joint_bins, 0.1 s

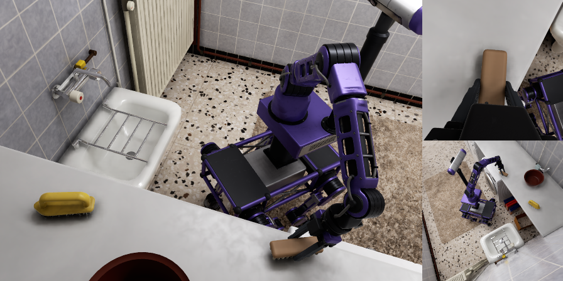R joints -59 37 8 81 -33 64 101, 365 479 952, 39 -14 -91, -35 -94 0, 43. Torso joints 59. Camera 781 666 1825, -34 -54 -77, -88 47 6

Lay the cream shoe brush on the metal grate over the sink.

128 124 128 127 129 132 126 106 128
